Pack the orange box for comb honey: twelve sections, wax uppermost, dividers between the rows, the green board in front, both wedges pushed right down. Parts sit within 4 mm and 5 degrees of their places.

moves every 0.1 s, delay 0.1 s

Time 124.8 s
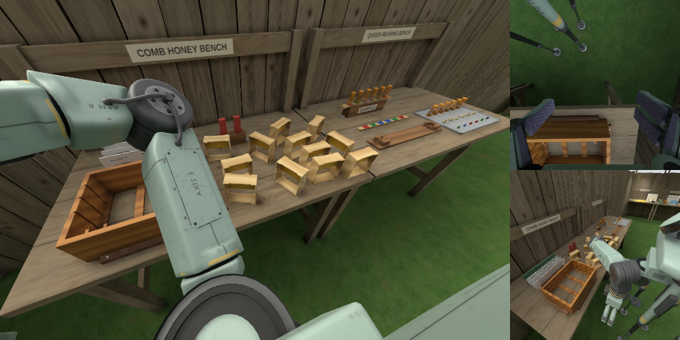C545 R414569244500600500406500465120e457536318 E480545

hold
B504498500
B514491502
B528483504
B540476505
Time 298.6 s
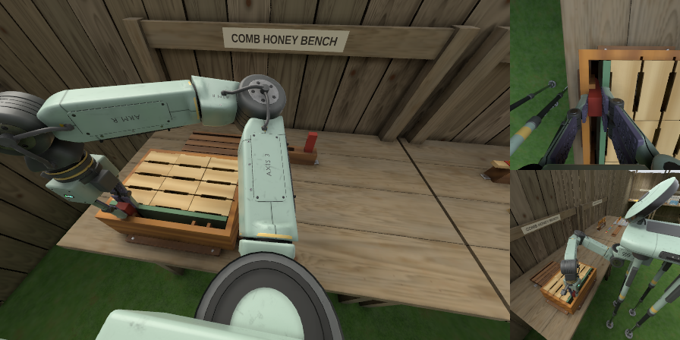C548 R416596303500600501514499599019e500545333 E508549

hold
R500500500500500499510
hold
hold
hold
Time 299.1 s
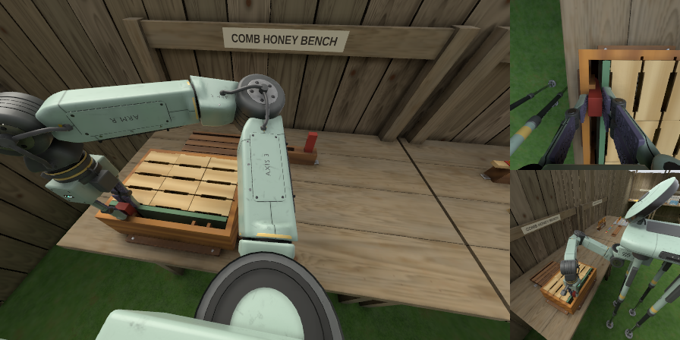C548 R416596303501600501514499599027e500545333 E508549

hold
hold
R500494500
R500483500e500497499
R502469501
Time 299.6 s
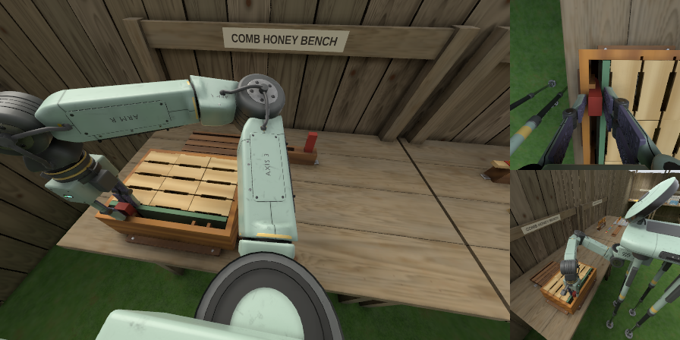C548 R416595303501600501514499599029e500544332 E508549

R506457503
R516457509
R531469517
R542481523499501500500
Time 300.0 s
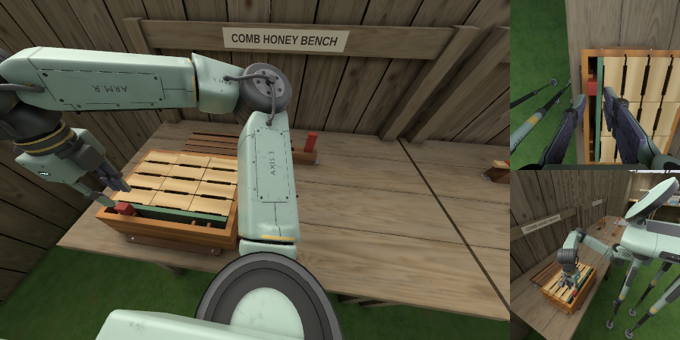C548 R419579305501600501514499599029e503539330 E508549

R547490525
R548496525500500500511
R548499526e549509490
R549501527e550503484
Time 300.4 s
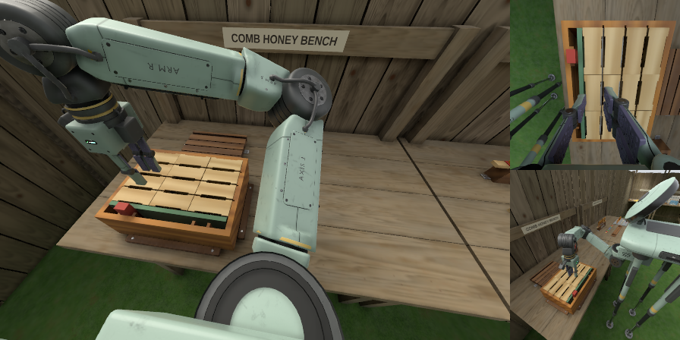C548 R438573315500600500515500599029e522542329 E508549

R548501526e549498478
R548500526e547498475
R547500525e541503477
R548500526500501499500e538500474
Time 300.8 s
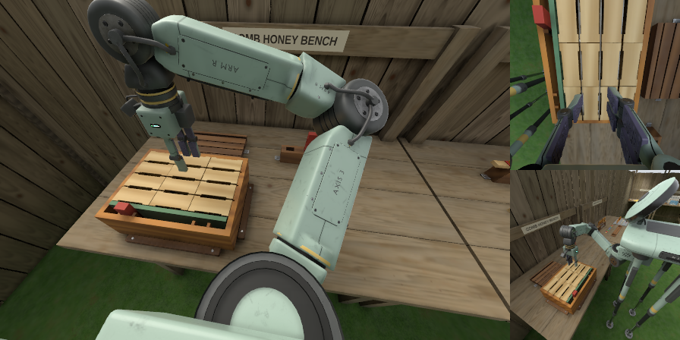C548 R456574325500600501514499599040e544543320 E508549

R548500526e535499472
R549500526e532495469
R548500526e528499473
R548500526e524498473
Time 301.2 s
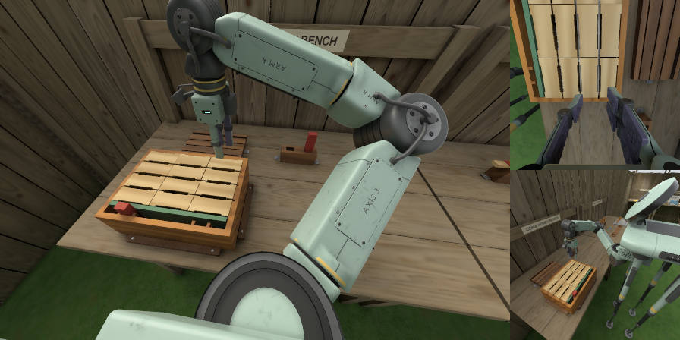C548 R480573337500600500515500599040e559543308 E508549

R547501526e520498475
R548500526e516502481
R547500526500500500500e514505485
R547500525e510496482
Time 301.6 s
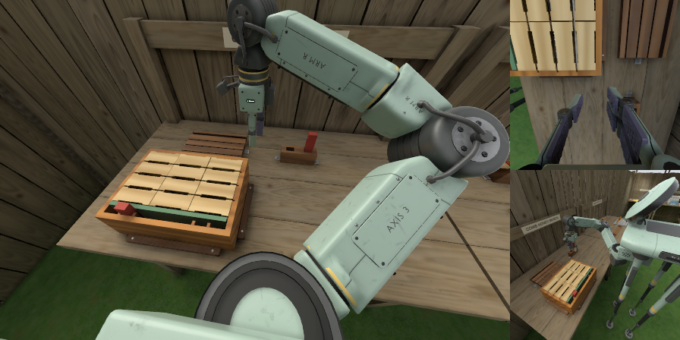C548 R498574348500600500515500599040e569543298 E508549

R547500525e508494484
R547499525
R547500526500501499500
R548502526
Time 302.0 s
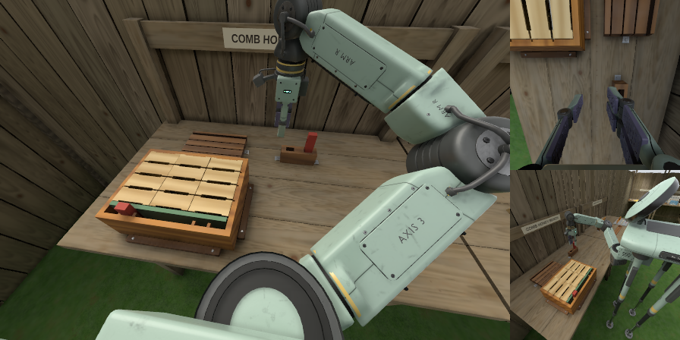C548 R521574360500600500515500599040e573543292 E508549

R546502526
R544506525e499499500
R539512523e498496499
R529517517e501503499
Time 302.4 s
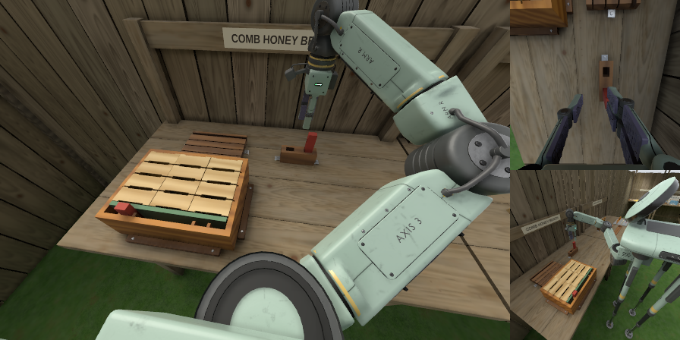C548 R540574370500600499516501599040e573545292 E508549

R517521510e504509500
R507521505e505510498
R502515502
R499508501
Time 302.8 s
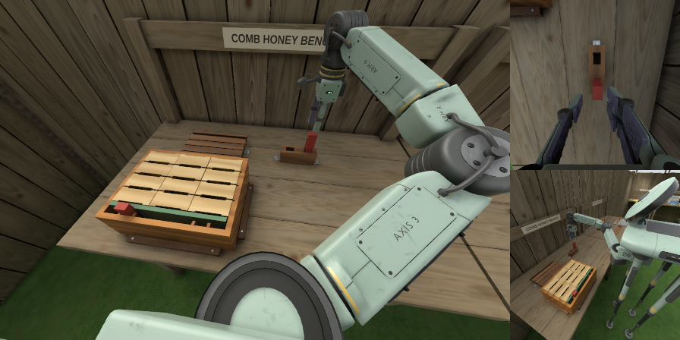C548 R551583376500600499516501599040e574547292 E508549

hold
hold
R500500500
hold
R501505501
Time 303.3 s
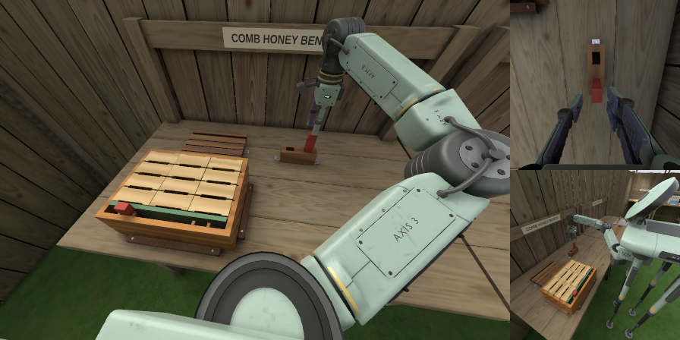C548 R551585376501600500516500599040e574548292 E508549

R502514502500498500500
R502522502
R501524502500499500500
R500519501500499501469
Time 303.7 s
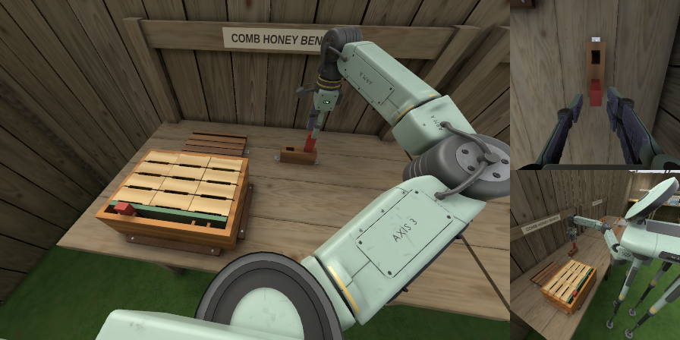C548 R552590376501600500514500599040e575551292 E508549

R501511500
R501505500
hold
hold
